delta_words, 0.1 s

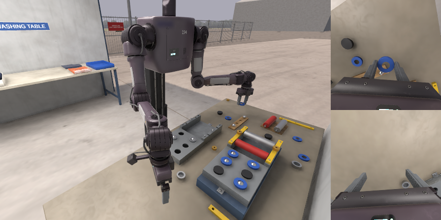R -19 498 354, 0 100 0, -28 0 96, 110. L 588 519 1060, 0 100 0, 98 0 21, 46. Base. Camera 619, 0 48 88, 100 0 0

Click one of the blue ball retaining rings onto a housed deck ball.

R right 0 L left 18 near 60 cw 11 close 11 B500500500
